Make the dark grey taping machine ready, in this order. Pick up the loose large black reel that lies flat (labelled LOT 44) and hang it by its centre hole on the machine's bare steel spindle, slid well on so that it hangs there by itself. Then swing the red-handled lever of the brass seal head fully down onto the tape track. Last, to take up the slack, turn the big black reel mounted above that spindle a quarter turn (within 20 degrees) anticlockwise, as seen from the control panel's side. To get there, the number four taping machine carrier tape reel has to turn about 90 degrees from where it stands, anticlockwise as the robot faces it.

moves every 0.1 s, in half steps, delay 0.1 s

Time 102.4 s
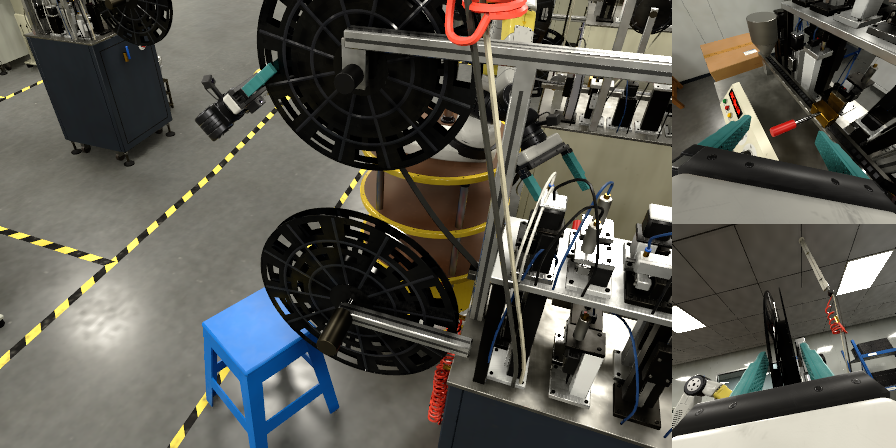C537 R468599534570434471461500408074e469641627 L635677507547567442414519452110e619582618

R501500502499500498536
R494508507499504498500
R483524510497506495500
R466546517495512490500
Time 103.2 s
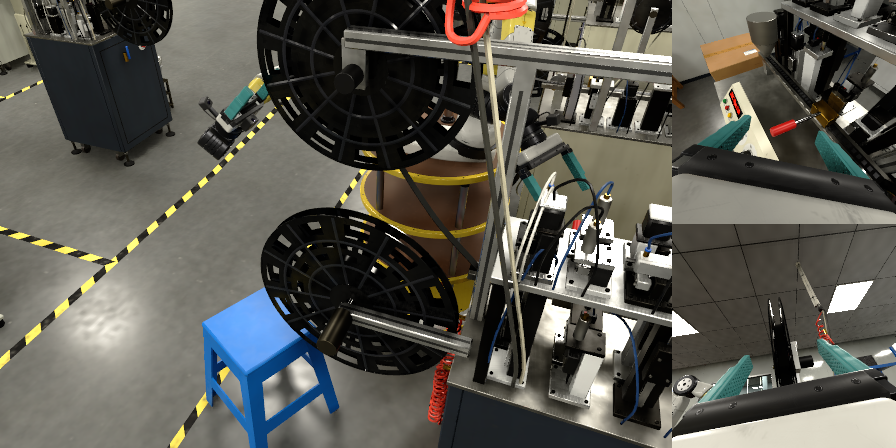C537 R455615539556424467448499414110e462648635 L635677507547567442414519452110e619582618

R476530512497508495500
R490512507499504498500
R501502504
hold
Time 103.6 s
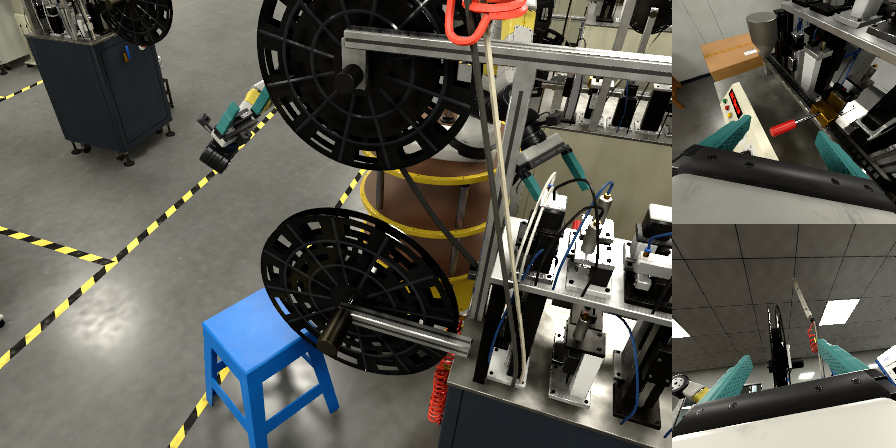C537 R449621540551421465443500418110e461651636 L635677507547567442414520452110e619582618

hold
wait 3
R505498504
hold
hold
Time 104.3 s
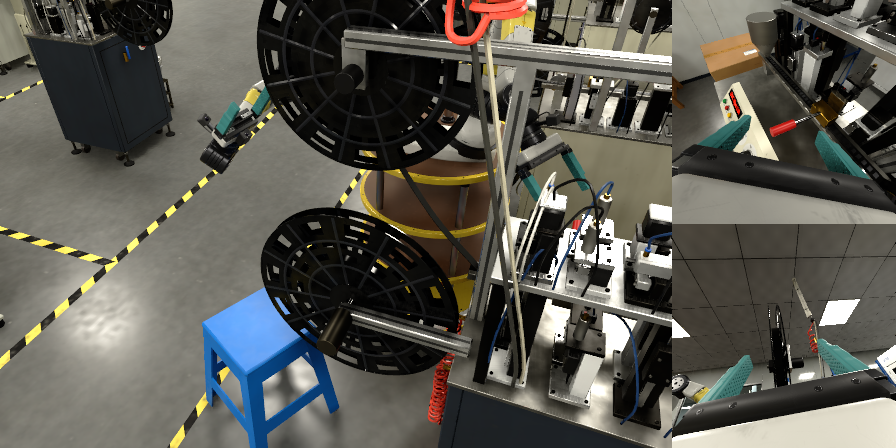C537 R450621541551421465443500418110e461650637 L635677507547567442414520452110e619582618

hold
hold
hold
hold
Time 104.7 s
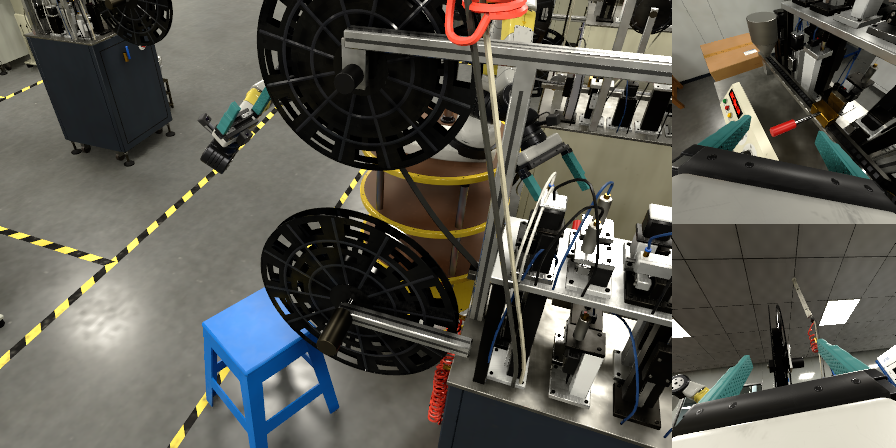C537 R450621541551421465443500418110e461650637 L635677507547567442414520452110e619582618

hold
hold
hold
hold
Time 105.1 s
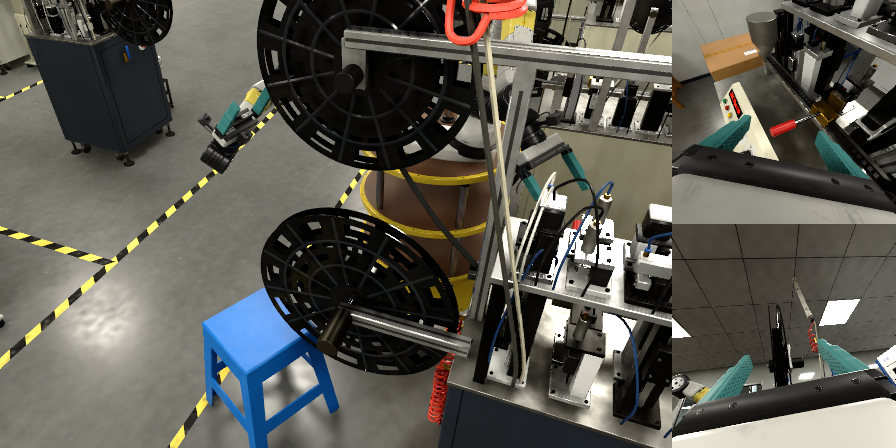C537 R450621541551421465443500418110e461650636 L635677507547567442414520452110e619582618

done
